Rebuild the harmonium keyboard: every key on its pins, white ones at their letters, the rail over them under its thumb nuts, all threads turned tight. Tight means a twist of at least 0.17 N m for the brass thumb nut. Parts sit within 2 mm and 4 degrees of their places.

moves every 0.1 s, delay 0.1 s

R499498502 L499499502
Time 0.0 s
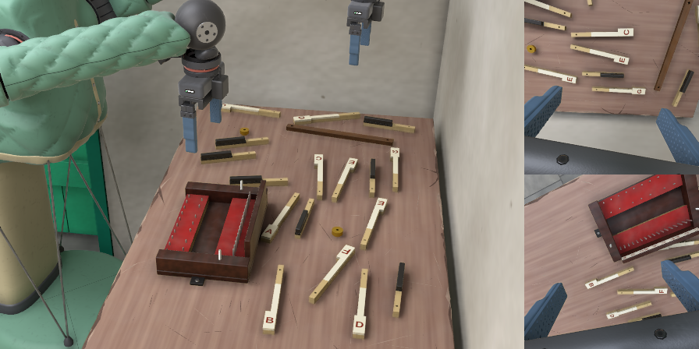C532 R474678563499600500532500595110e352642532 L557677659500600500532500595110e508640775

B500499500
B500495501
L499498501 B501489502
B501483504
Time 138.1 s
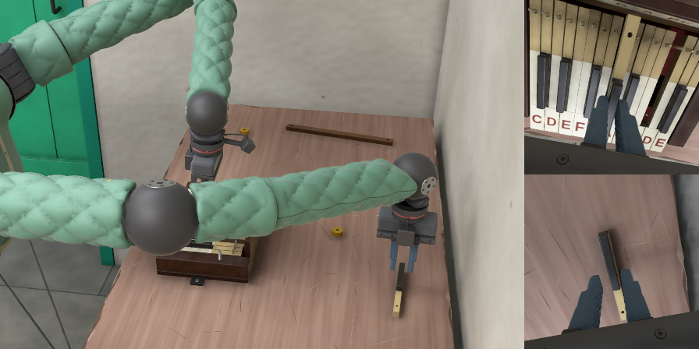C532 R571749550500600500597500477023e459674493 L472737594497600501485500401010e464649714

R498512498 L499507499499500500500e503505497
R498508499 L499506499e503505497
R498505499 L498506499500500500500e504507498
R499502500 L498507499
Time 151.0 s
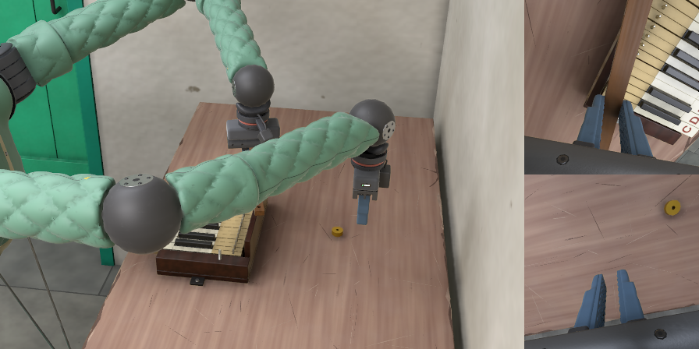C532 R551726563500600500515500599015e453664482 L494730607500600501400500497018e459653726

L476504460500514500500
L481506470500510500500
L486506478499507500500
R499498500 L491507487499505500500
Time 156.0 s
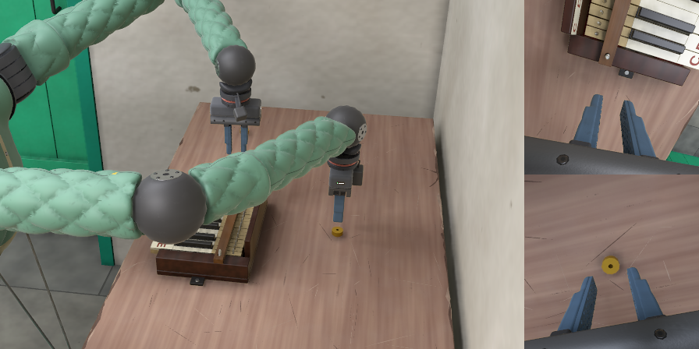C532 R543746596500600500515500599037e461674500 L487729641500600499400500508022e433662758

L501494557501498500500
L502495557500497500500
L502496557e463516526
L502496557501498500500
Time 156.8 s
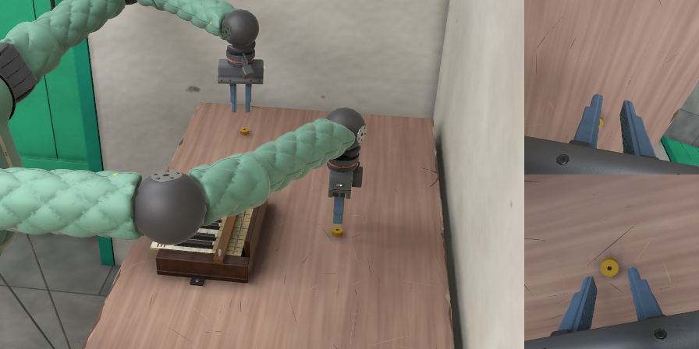C532 R543747596500600500514500599037e461674500 L489726689500600500400500502022e399677780

L501497546501498500500e479511509
L500497537501498500500e484506506
L500497527
L500498519
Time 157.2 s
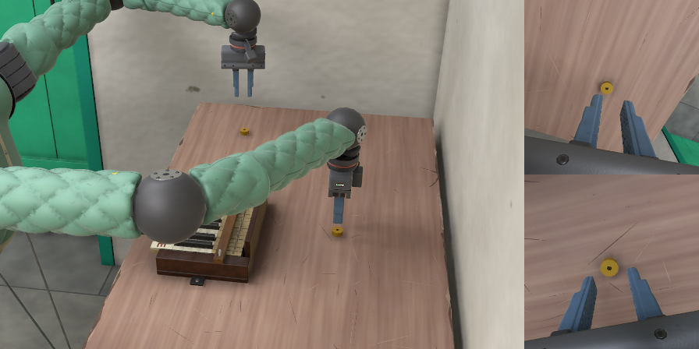C532 R543747596500600500515500599037e461674500 L490726707500600500400500499022e390681784

L500497510500499500500
L499498504
L499498501
hold
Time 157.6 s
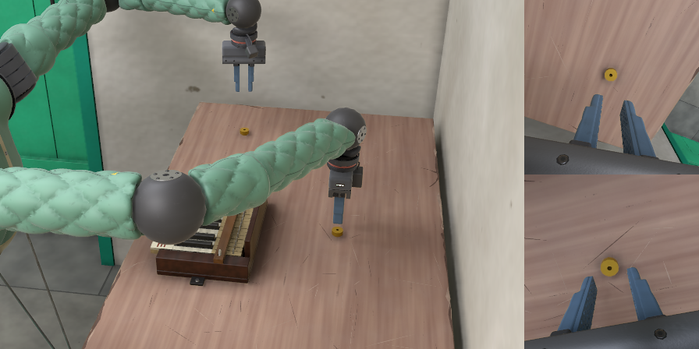C532 R544747596500600500514500599037e461674500 L491726711500600500400500498022e388682785

hold
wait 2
R499503498
R499508498
R498514497
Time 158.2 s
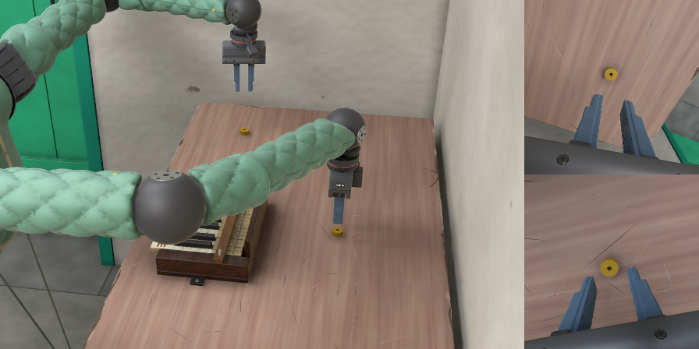C532 R544748596500600500514500599037e461675500 L491725711500600500400500498022e388682785

R499515498
R499515498
R499512499
R498509499
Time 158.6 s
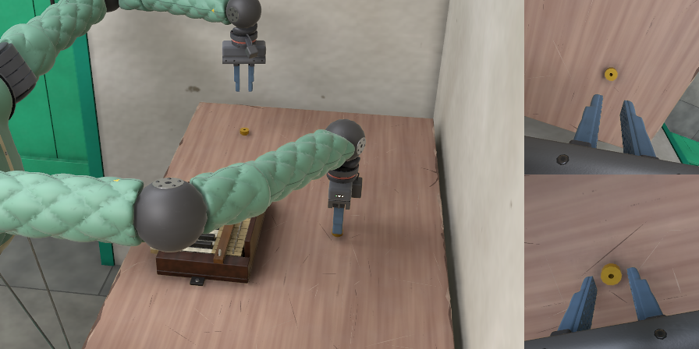C532 R544755595500600500514500599037e461679500 L491726711500600500400500498022e388682785

R499506499
R499503499
hold
hold
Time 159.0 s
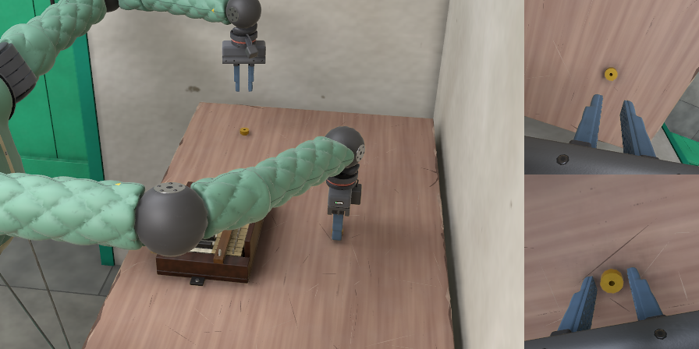C532 R543757595500600500514500599037e461680500 L491726711500600500400500498022e388682785

R499499499500501499479
Re503502509
R499498499500500500500
hold
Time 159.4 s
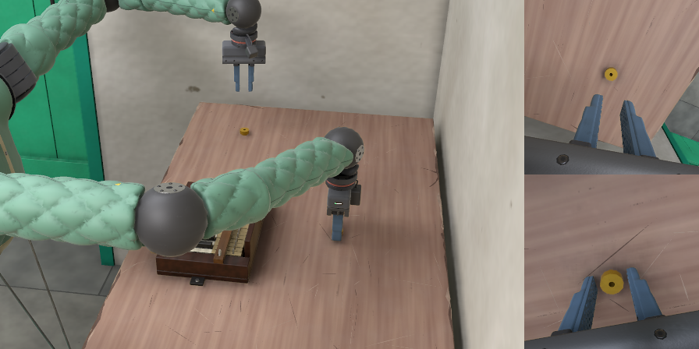C532 R544758595501600500515500599024e461679500 L491725711500600500400500498022e388682785

hold
hold
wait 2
R498490499 L498504499
R498482499 L498511499500500500515
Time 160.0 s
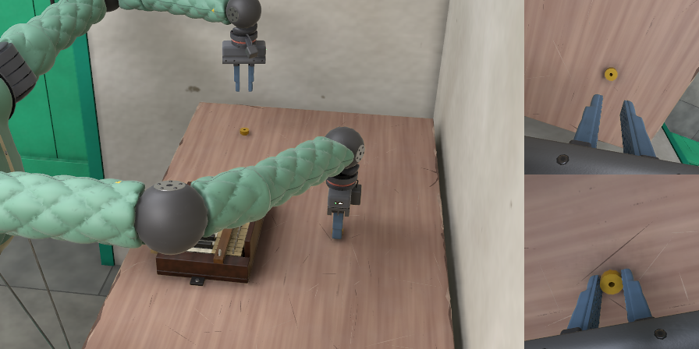C532 R543757595500600500515500599024e461679500 L491726711500600500400500498022e388682785

R498474498 L498519499
R495471497500499500500 L499522499
R487470492501496500500 L499525499
R477472487501492500500 L499526499
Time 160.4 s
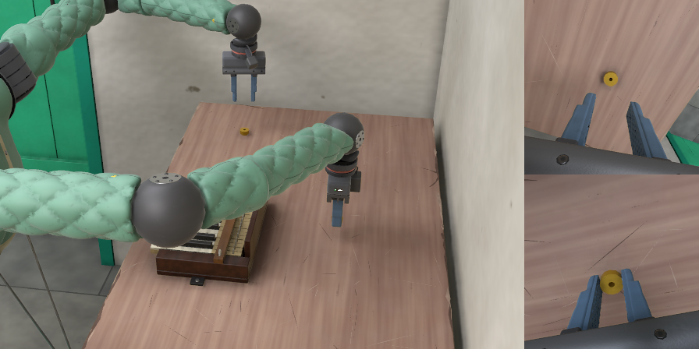C532 R541746594500600500513500599024e460673497 L491736711499600500400499498037e388684785

R469476481500489500500 L499524499
R463478479500487500500 L499521499
R460480478500487501500e487490471 L499515500
R460482477500487501500e486489472 L499509499
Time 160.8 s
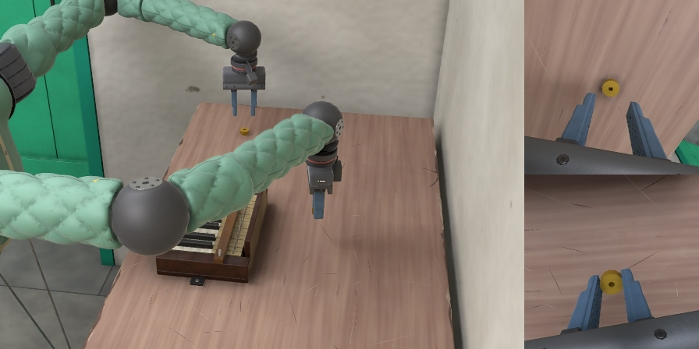C532 R527737586501600500496500600024e454667482 L490745711499600500400499498037e388685785

R460483477499486501500e485491472
R460487477499486500500
R460488478500487500500 L499498500
R460490477500487501500
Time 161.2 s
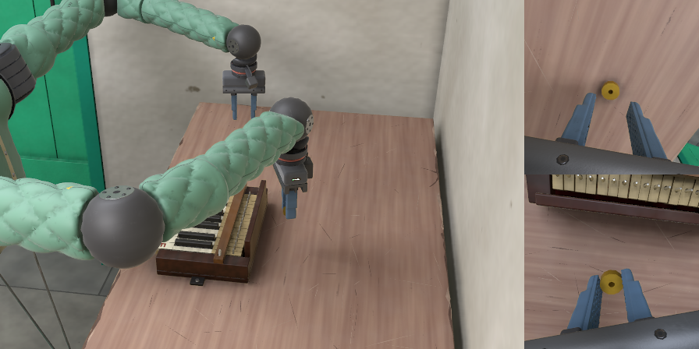C532 R511732577501600500477500597024e446663468 L490746711499600500400499498037e388686785

R460493477500486501500
R459495477500486501500
R459498477500486500500e482501474
R460500477500486500500
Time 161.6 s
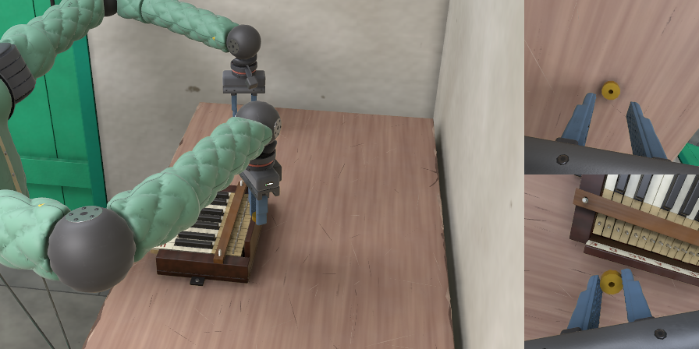C532 R495730568501600500458500591024e437663456 L490746711499600500400499498037e388686785

R465501479500488500500
R470503483500490501500 L499499499
R477505487499492501500
R483506490499494500500
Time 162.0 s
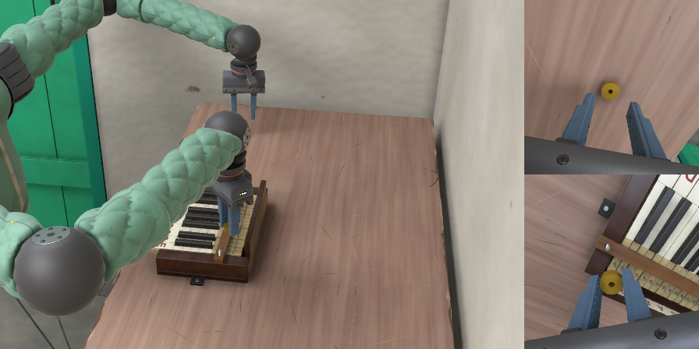C532 R483732561500600500445500583024e430664447 L490747711499600500400499498037e388685785

R489507493500497500500
R493507496500498500500
R496508498
R498508499
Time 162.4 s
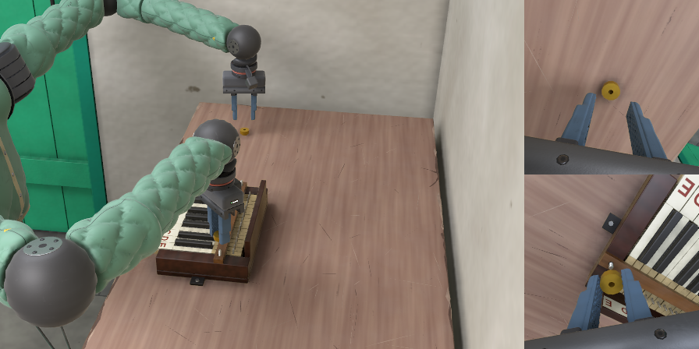C532 R480735559501600499442501581024e428666444 L490747711499600500400499498037e388685785

R499506499
R499503499e503502503
Re503499504
R499499500
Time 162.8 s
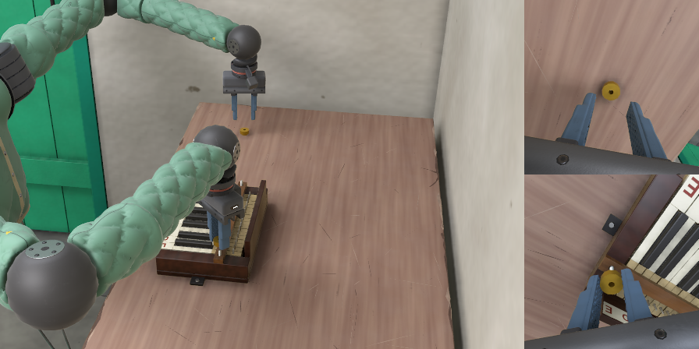C532 R480737559500600499442501581024e428667444 L491747711499600500400499498037e388686785

hold
hold
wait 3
R499499498
hold
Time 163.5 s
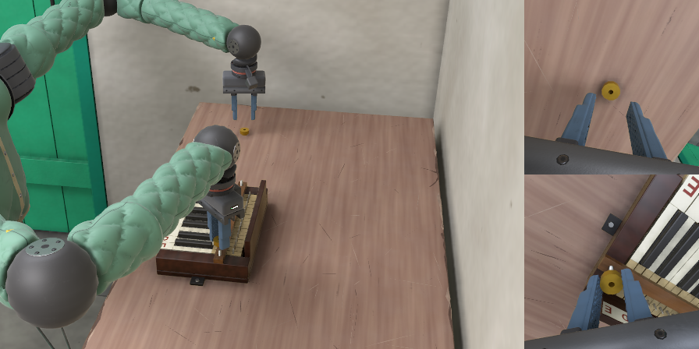C532 R480737559500600499442501581024e429666445 L490747711499600500400499498037e388686785

hold
hold
L499499499
R498500499 L499501499
R498502499 L499503499
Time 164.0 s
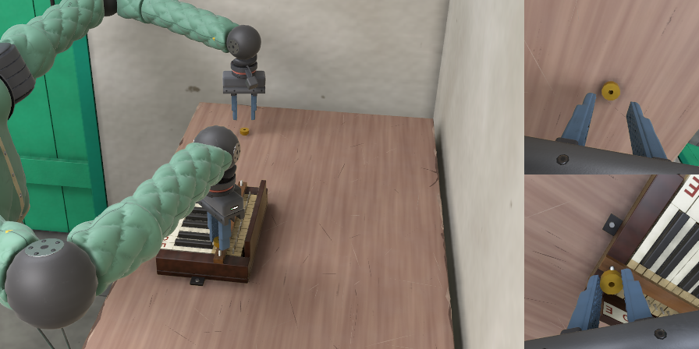C532 R480738559500600499442501581024e428667444 L491747711499600500400499498037e388686785

R498504499 L499503499
R499504499 L500503499501500499500
R499504499 L500503499
R499504499 L499503499
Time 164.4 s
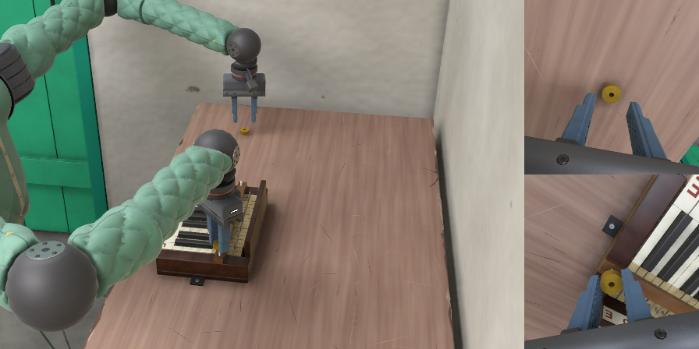C532 R480740559500600499442501581024e429668444 L491749711500600500400500498037e388686785

R499504500 L499503499
R499503500 L499503499
R499504499 L499503499
R499504499501500500500 L499503499
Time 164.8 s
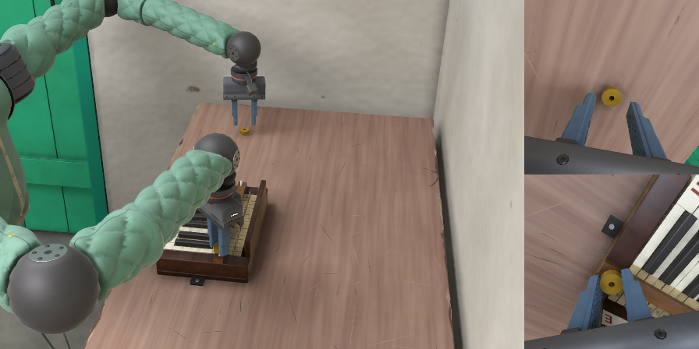C532 R480742559500600499442501581024e429669444 L491751711500600500400500498037e388686785

R498504499 L499503499
R499499499 L499498499
hold
hold
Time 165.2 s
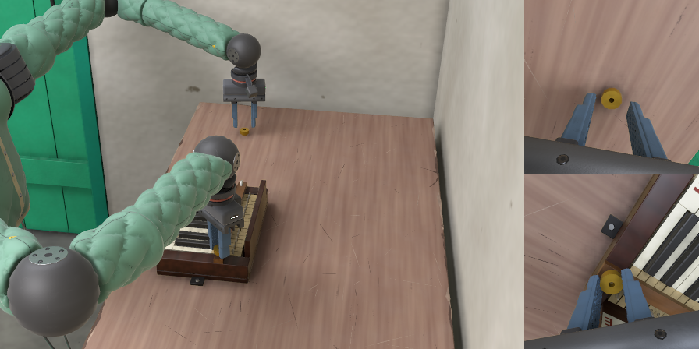C532 R480743559500600500442500581024e429670444 L491752711500600500400500498037e389686785

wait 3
L499499500
L499504500
L498510499
L498512499
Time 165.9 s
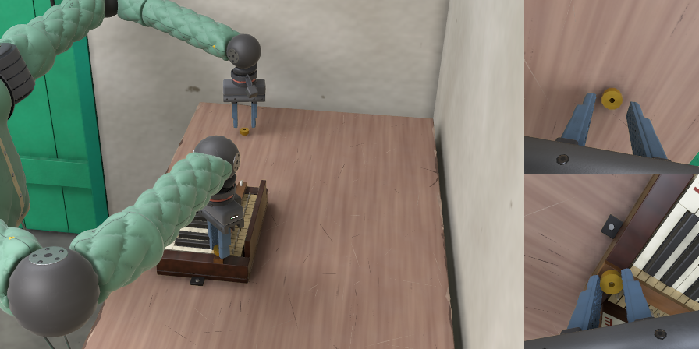C532 R480743559500600500442500581024e429670444 L491754711500600500400500498037e389686785

L499510499
L499506499
L499504499
hold
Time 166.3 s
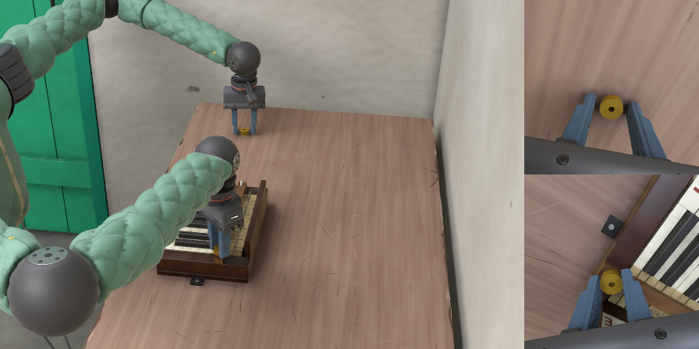C532 R480743559500600500442500581024e429670444 L491758711500600500400500498037e389687785

hold
hold
L499498499500500500479
hold
hold
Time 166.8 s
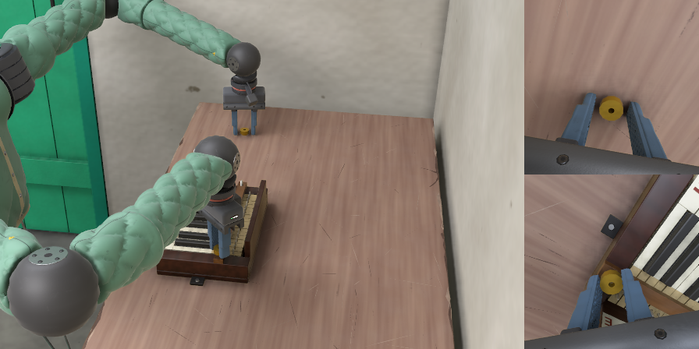C532 R480743559500600500442500581024e429670444 L491758711500600500400500498024e389687785

hold
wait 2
L499489499500500500490
L499480498
L499473493500498500500
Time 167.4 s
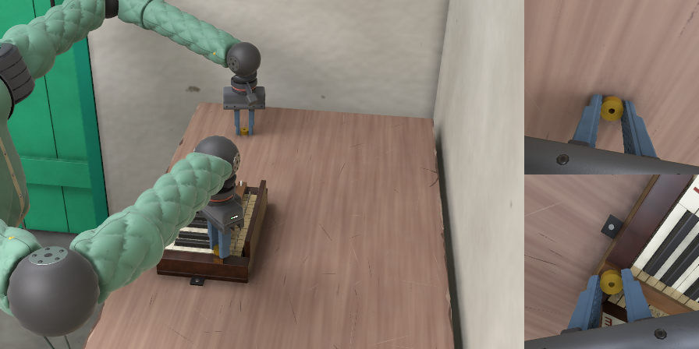C532 R480743559500600500442500581024e429670444 L491756711500600500400500498024e389687785

L499471487500495500500
L499471477500491500500
L499474468500488500500
L499478458500484500500e531485488
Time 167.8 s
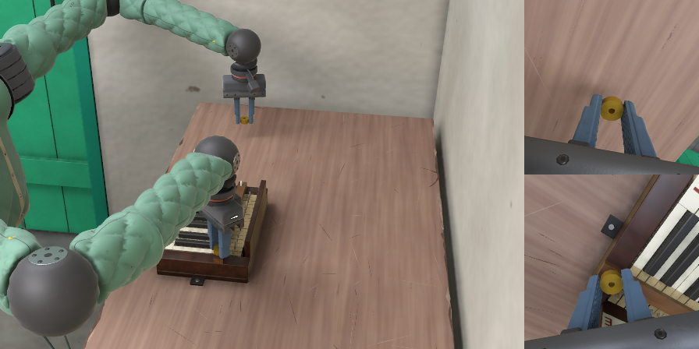C532 R480743559500600500442500581024e429670444 L491745704500600500401500489024e393684783

L499481451500481500500e536481485
L498483447500479500500e540479481
L499485447500479500500
L498487446500479500500
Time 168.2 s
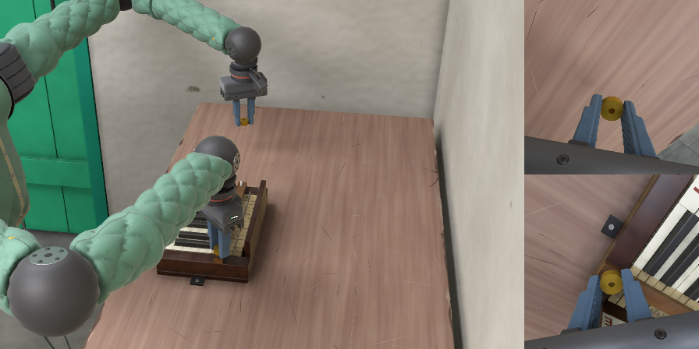C532 R480743559500600500442500581024e429670444 L490738685500600501407500463024e407676777

L499489447500480500500
L498490448499480500500
L498491447499479500500e541484472
L498492448500479500500e541482469
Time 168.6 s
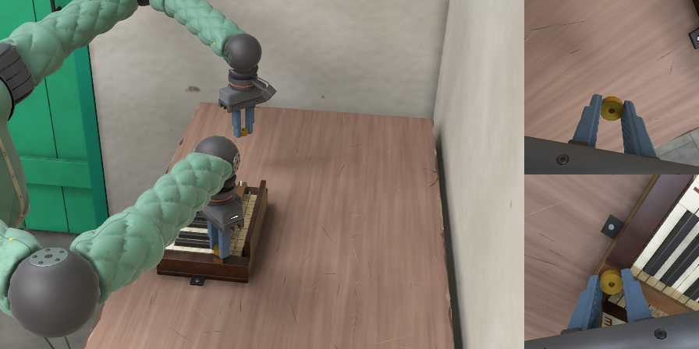C532 R480743559500600500442500581024e429670444 L490734664500600500422500438024e423670767

L499494447500479500500e543482464
L499495446500479499500e541485464
L499496448500480499500e539487463
L498498454500482500500e534490466
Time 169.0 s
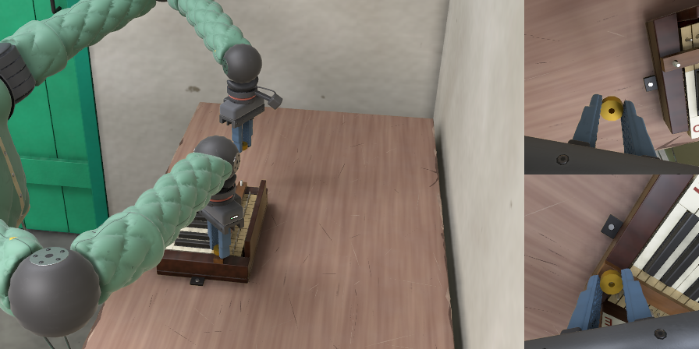C532 R480743559500600500442500581024e429670444 L490733642500600501444501417024e438663753

L498500461499484500500e529493469
L498501469499488500500
L499503478500491500500
L499505486500494500500
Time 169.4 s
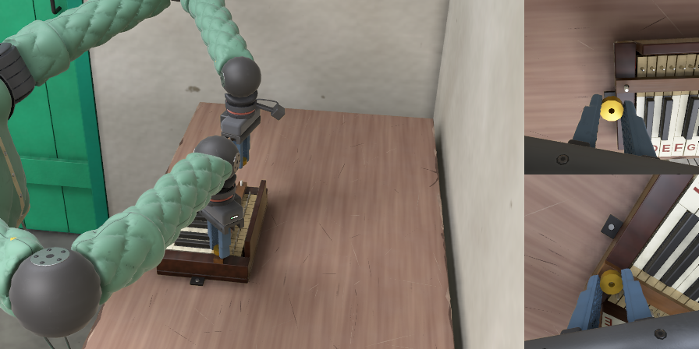C532 R480743559500600500442500581024e429669444 L490733627500600500461500408024e447660743

L499507491
L499507496
L499507499
L499505500
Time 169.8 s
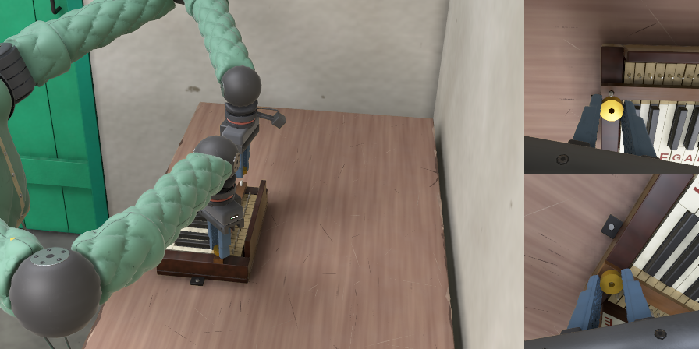C532 R480743559500600500442500581024e429669444 L490737624500600500465500406024e449661742

L499504499
hold
L499499499
hold
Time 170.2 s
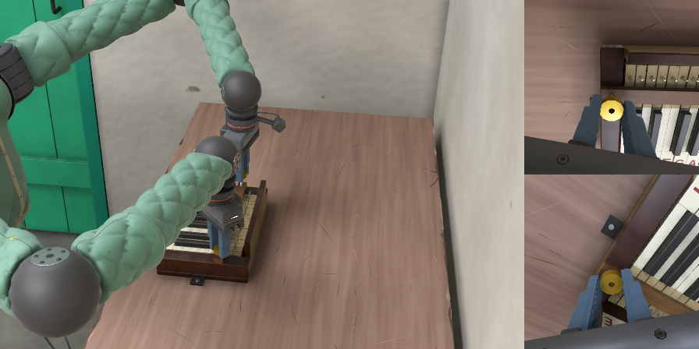C532 R480743559500600500442500581024e429669444 L490739624500600500465500406024e449662741

hold
L498499500
L498500500500499500500
L498502500
L499503499
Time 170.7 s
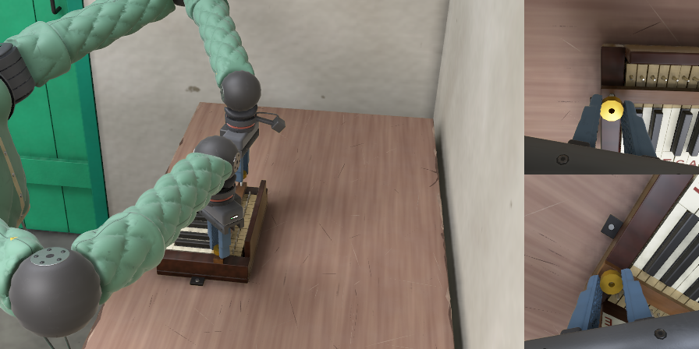C532 R480743559500600500442500581024e429669444 L490739624499600500466500406024e449662742

L499504499
L499504499
L498504500
L498504500
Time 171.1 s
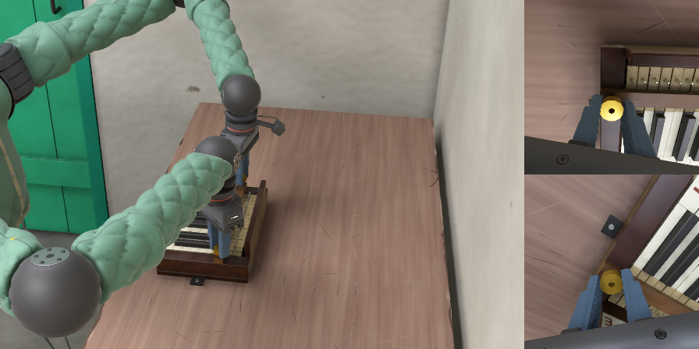C532 R480743559500600500442500581024e429669444 L490742624500600500466500406024e450663742

L499505499
L499505499e505502494
L498503499500500500500
L499498499
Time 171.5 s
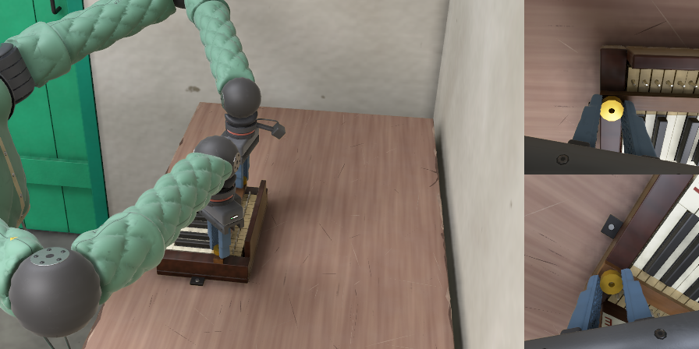C532 R480743559500600500442500581024e429670444 L490743624500600500466500406024e450663741

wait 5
L498499499
R499500499500504500500 L498500499500504500500
R499500499500522500500 L498500499500523500500
R499500499500543500500e503500503 L498500499500544500500
